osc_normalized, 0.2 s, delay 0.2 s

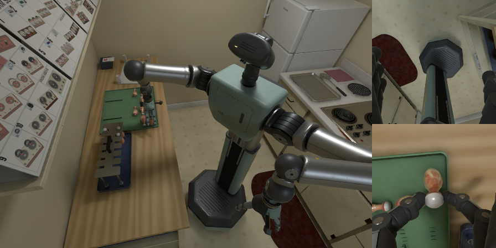R 235 -569 105, 0 1 -100, 52 85 1, 18, tips 0 -19 144, 23 88 141, 0 17 146, -23 91 138. L 355 340 331, 0 0 -100, 48 -88 -1, 126, tips 0 76 145, 23 -74 147, 0 -74 147, -23 -74 147. Base. Camera 727 330 1106, -46 -49 -74, -74 67 1

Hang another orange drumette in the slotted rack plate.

[0.130, 0.090, 0.141, 0.001, 0.001, 0.021, 0.94, 0.000, 0.000, 0.000, 0.000, 0.000, 0.000, 0.000, 0.000, 0.000, 0.000, -0.009, 0.005, 0.000, 0.000, 0.000, 0.000, 0.000, 0.000, -1.00, 0.000, 0.000, 0.000, 0.000, 0.000, 0.000, 0.000, 0.000, 0.000, 0.000, 0.000, 0.000, 0.000, 0.000, 0.000]
